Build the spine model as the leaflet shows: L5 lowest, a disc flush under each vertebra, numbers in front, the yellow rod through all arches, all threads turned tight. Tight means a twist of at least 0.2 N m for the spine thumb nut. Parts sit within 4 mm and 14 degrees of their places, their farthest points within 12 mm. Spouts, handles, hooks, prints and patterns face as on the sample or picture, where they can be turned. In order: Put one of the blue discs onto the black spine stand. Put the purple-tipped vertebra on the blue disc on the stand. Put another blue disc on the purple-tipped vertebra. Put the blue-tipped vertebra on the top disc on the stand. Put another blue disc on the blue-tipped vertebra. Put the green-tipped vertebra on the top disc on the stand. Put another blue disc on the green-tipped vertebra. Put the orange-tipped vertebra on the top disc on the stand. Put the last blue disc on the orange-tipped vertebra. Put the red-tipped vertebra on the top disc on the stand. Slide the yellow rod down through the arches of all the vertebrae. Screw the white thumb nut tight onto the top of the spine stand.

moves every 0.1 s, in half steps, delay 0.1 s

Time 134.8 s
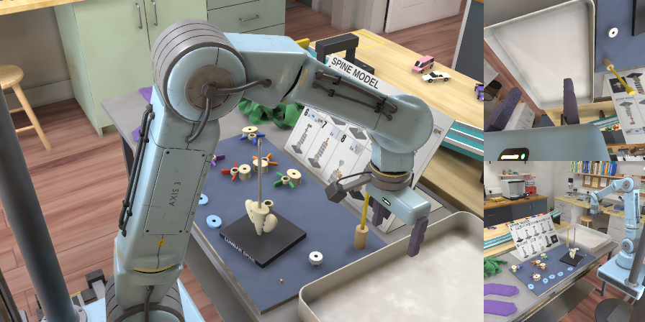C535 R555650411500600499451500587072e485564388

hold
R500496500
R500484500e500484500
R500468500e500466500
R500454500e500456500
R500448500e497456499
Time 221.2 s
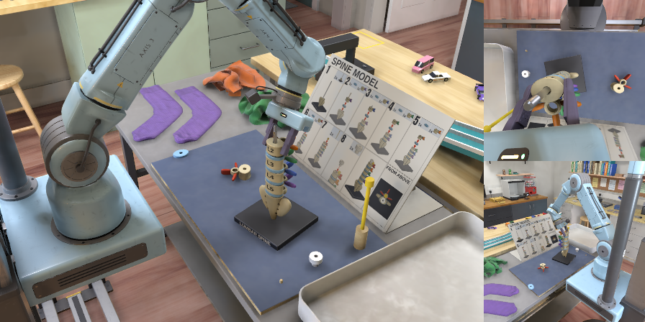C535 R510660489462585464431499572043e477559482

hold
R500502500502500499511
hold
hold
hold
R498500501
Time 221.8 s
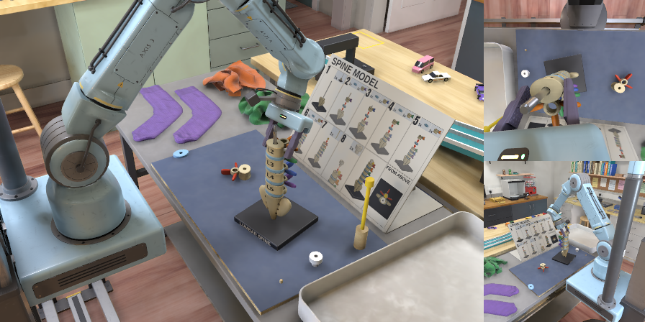C535 R510660489463586464431500572054e477559482

R498500504
R502490508
R511470514
R518450529
R520436549
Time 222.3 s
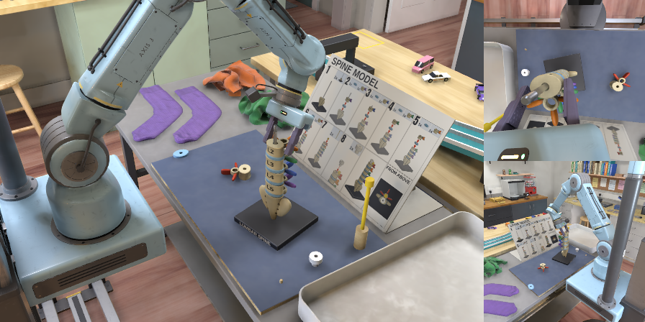C535 R511657490463586464431500572054e476559482

R506448567500504500500
R478480579500508500500
R455514584499508503500
R442538578499508503500
R436552572500510500500
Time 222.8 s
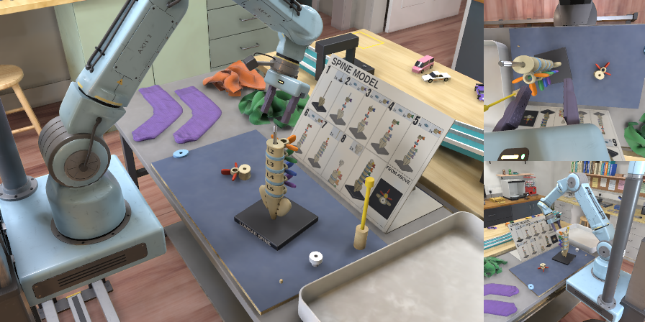C535 R509649508461585466434500575054e473559489

R434556569502510499500
R432560565500510500500
R433562562500510500500
R433562562500510500500
R433562562500510500500
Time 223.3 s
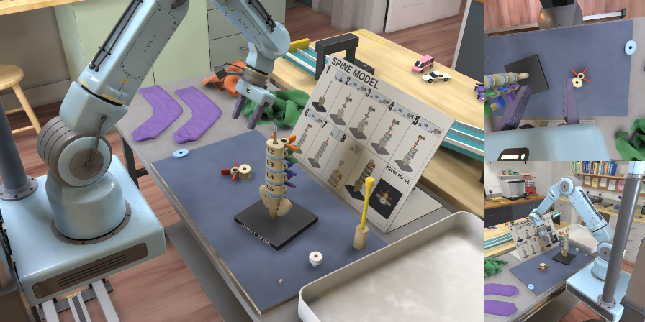C535 R491665527458585469441500581054e471564500

R434562564502510499500
R435560563502510499500
R433560562500510500500
R431562563500510500500
R433562562500510500500
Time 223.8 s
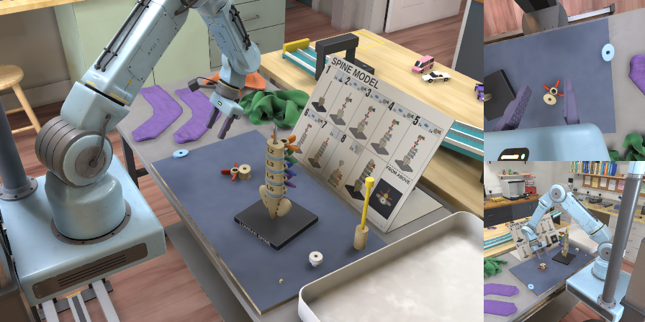C535 R472681544456586473449500586054e469573514

R434562561500510500500
R434562561502510499500
R433560562502510499500
R444550553501508502500
R459536537501506502500
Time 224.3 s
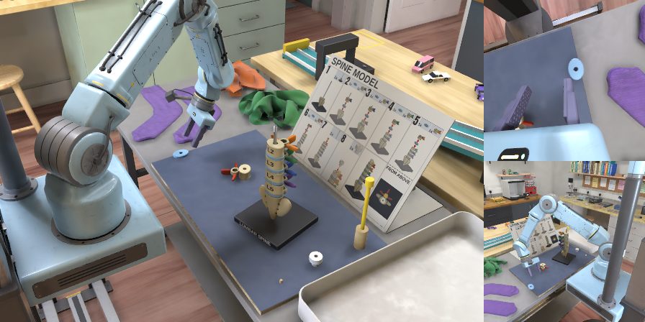C535 R454698560454586478457500590054e464586529

R478522521
hold
R499502503
hold
hold
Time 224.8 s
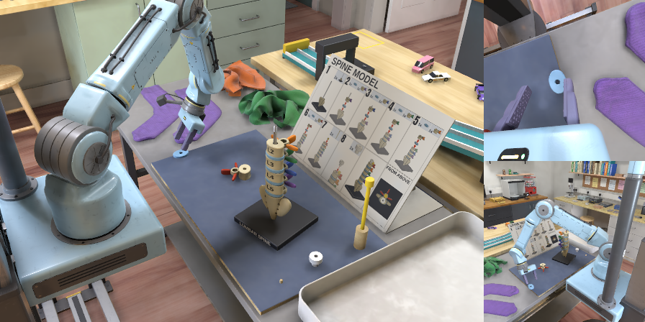C535 R448704566453586479459500591054e462591534

hold
hold
hold
R502500499
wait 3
R499520498500500500487
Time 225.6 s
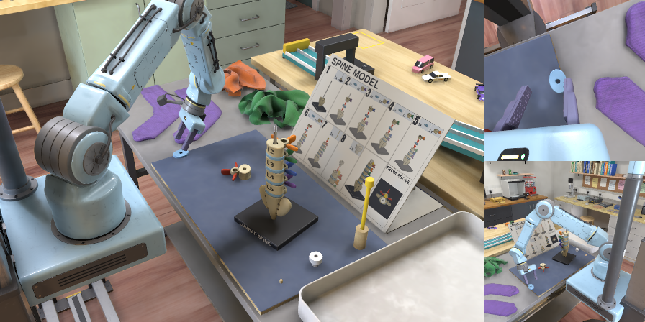C535 R448704566453586479459500591054e462591534

R499542498
R500548500
R500538500
R499522498
hold
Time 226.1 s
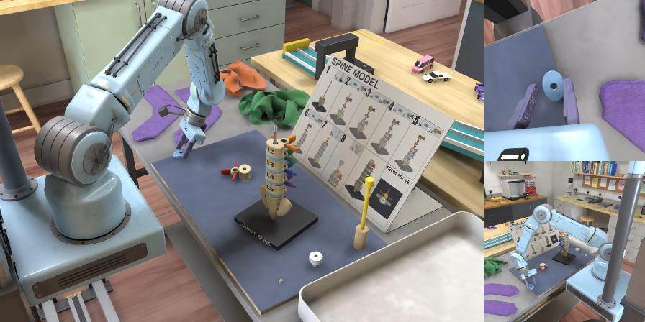C535 R448713565453586479459500591041e464598536

R500500500
hold
R501500502500498500460
hold
hold
hold
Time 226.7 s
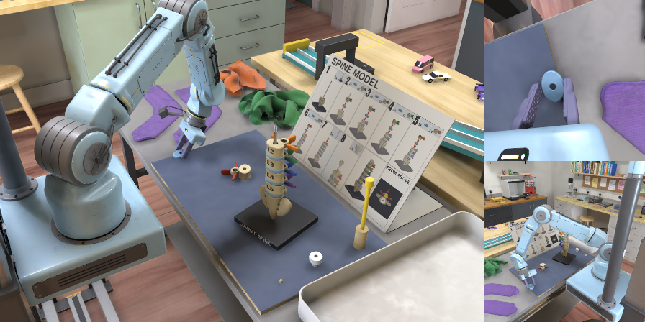C535 R448713566453586479458500591034e464599537

hold
hold
hold
hold
R501480497
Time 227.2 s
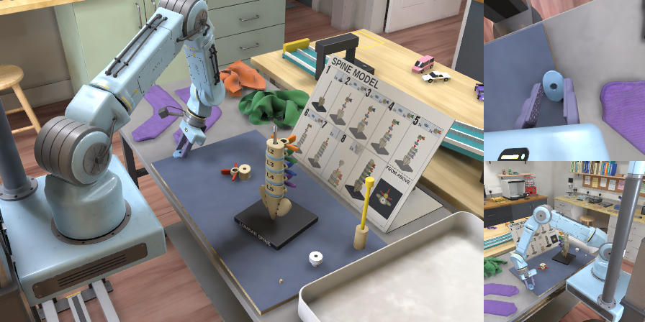C535 R448713566453586479458500591032e464599537

R503460493500496500500
R517442473500482500500
R530434453500466500500
R542428439500456500500
R544428433499450498500
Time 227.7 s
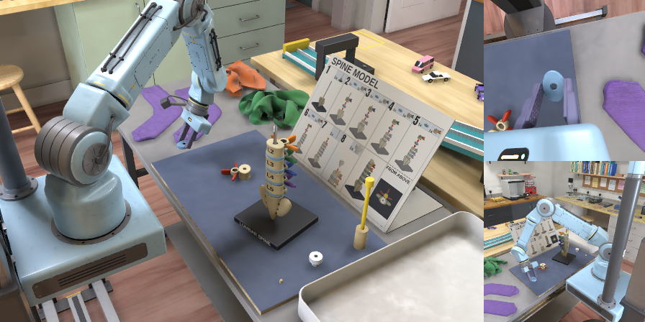C535 R453700558457586472443499582032e463589532

R546430430499448498500
R546430430498450501500
R549430430498450501500
R549430430499450498500
R549430430499450498500
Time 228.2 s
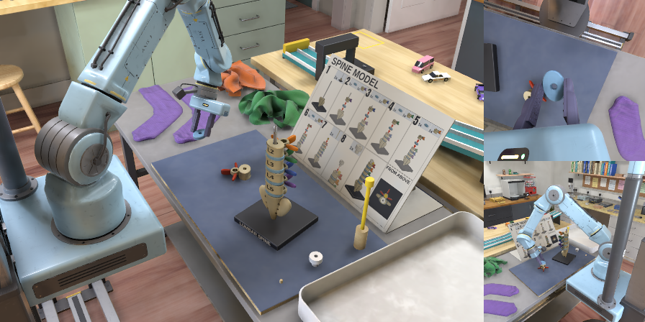C535 R466681540475586455412499548032e461572520

R549430430500450500500
R549432430498450501500
R550432429499450498500
R551432431499450498500
R551432431500452500500
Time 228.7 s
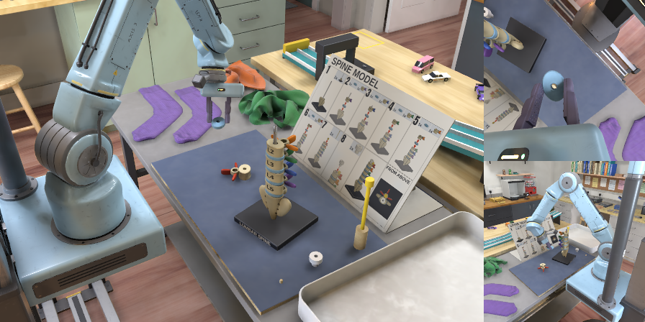C535 R479662521498586449400500503032e456556504

R553436433500452500500
R554436432499450498500
R555440429499450498500
R558444429500452500500
R559456428498452501500
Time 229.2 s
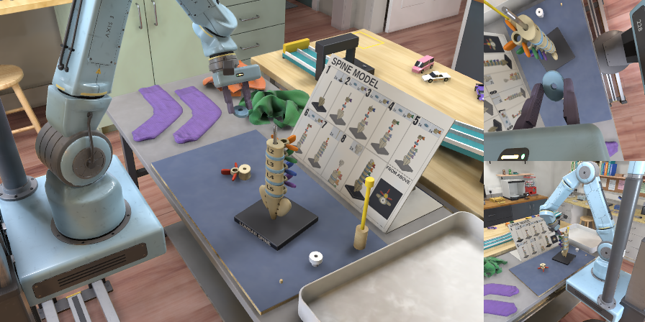C535 R494645502521586454409499457032e447544485

R559468431499454498500
R546484446499466498500
R531494462500478500500
R516500483500488500500
hold
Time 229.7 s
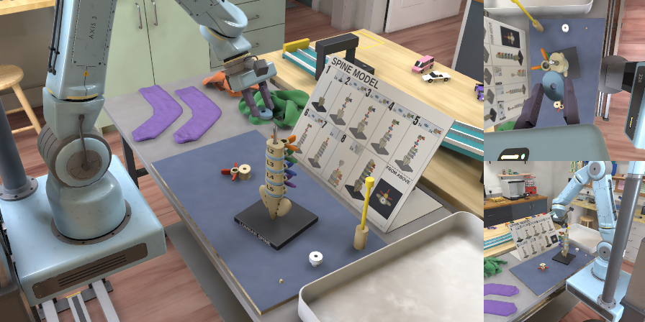C535 R506639488534586462427499431032e441539472

hold
hold
hold
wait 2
R516502483500502500500
R529506471500504500500
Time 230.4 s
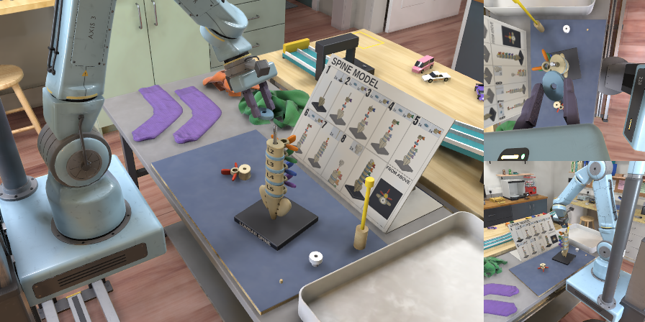C535 R506639488535586462428499431032e441539472

R531510470
R520514479
R510516489
R505522497
R500538500
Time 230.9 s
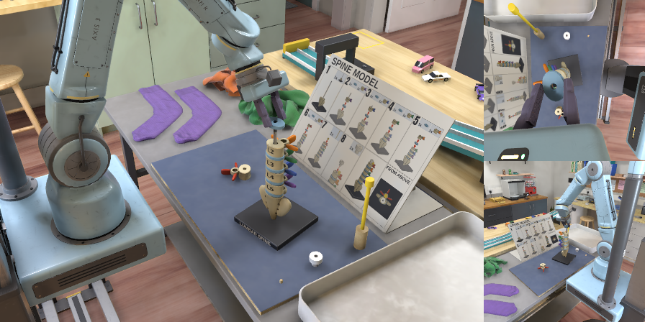C535 R512642482534586462427499432032e445540472

R500554500
R500550500
R498534501
R498516501
hold
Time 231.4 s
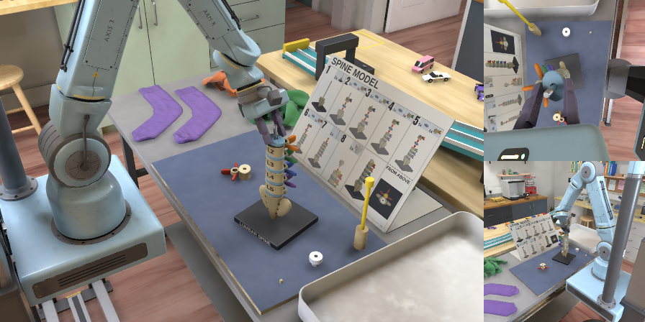C535 R512653482534586462427499432032e452544477

hold
R500502500500500500518
hold
hold
hold
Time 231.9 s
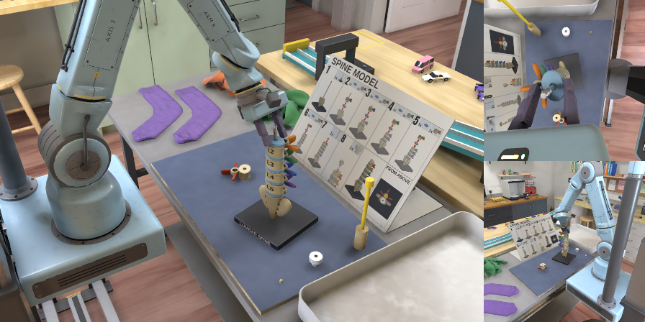C535 R512654482534586462427499432044e453544477

hold
R499500498
R494498499
R485492509
R473488528
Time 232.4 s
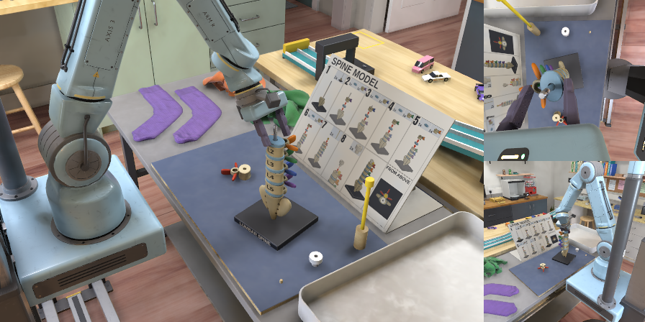C535 R511654482534586462427499432051e452544477

R462496549500494500500
R459512563500488500500
R467540569500478500500
R481566568500470500500
R490582565500466500500
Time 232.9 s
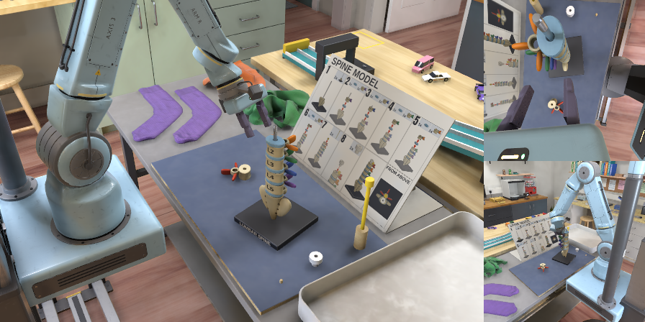C535 R502658497539586466436499423051e450544483

R491586562500466500500
R491586562501466502500
R492586564501464502500
R494582562502466499500
R492584564502466499500e535566565
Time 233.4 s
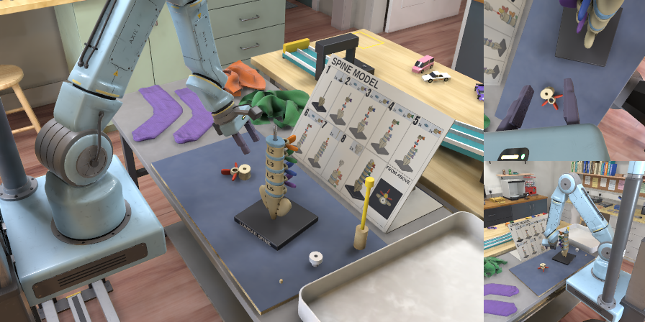C535 R499681514547586480464499407051e459558503

R493582561500466500500
R495576557500468500500
R495558545502476499500
R496538531502484499500
R499518514500492500500
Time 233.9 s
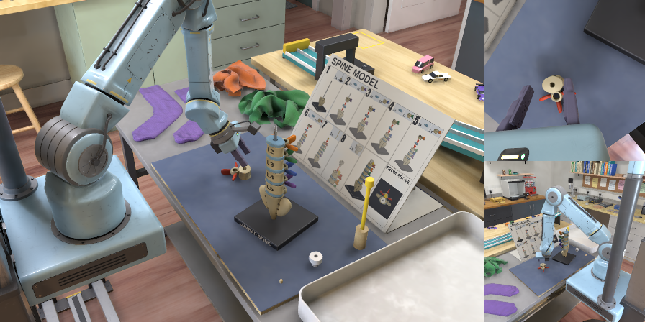C535 R497701528550586494489499401051e467575518

R501504506500496500500
R500500500
hold
hold
hold
R499514498
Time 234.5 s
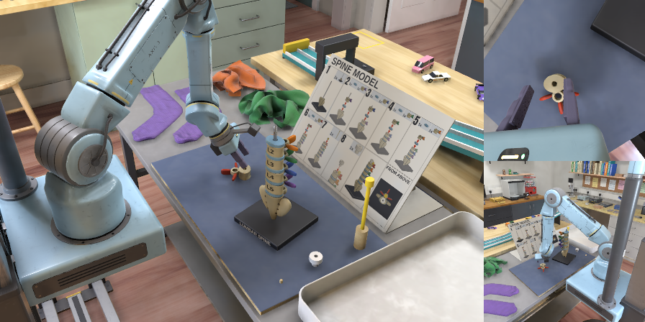C535 R497702529551586495492499400051e468577520

R497530499
R497538499
R499538498
R500534500
R500528500
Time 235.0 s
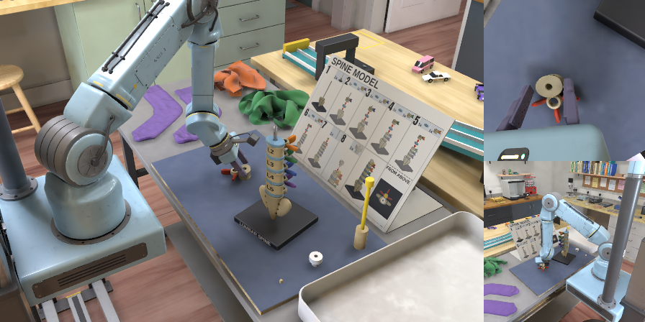C535 R497710529550586495492499400051e471584523

R500514500
hold
R500500500
hold
R500500500501500502460
R500500500501500502460
